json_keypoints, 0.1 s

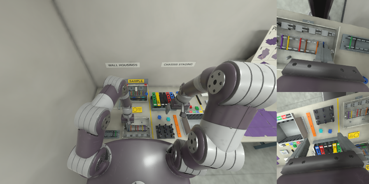R 321 -239 255, 0 0 -100, 0 100 0, 94. L 290 79 41, -42 -1 -91, -2 100 0, 4. Base. Head 0 52. Camera 18 -1 846, 62 0 -78, 0 -100 0
{"right": {"points": [321.3, -238.5, 375.0, 321.1, -295.6, 255.0, 321.1, -181.6, 255.0]}, "left": {"points": [340.5, 79.4, 149.6, 289.3, 90.5, 41.0, 289.8, 67.0, 40.9]}, "base": [0.0, 0.0, 0.000], "head": [-0.001, 0.899]}

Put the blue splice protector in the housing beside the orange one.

{"right": {"points": [321.3, -238.4, 374.9, 321.2, -295.5, 255.0, 321.2, -181.5, 254.9]}, "left": {"points": [340.7, 80.0, 143.8, 289.1, 98.6, 35.4, 289.9, 60.1, 35.2]}, "base": [0.0, 0.2, 0.001]}
